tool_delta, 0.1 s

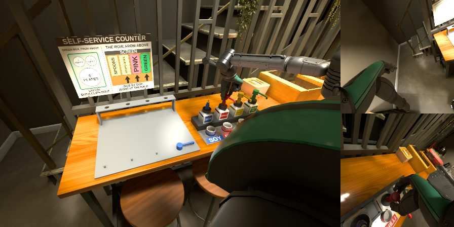R 276 356 635, 1 100 -2, 71 0 70, 30, tips 16 23 124, 25 69 125, 7 68 125, -10 41 60, -21 40 54. L -492 -13 -126, 0 100 0, 71 0 -71, 96, tips 15 12 123, 21 -106 124, 4 -106 125, -13 -107 122, -28 -104 102. Base. Head -45 36. Camera 524, 0 59 81, 100 -1 0

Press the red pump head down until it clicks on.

R500499484500501500499t500500500i500500500m500500500r500499503l500500502 L500500500 B500500500
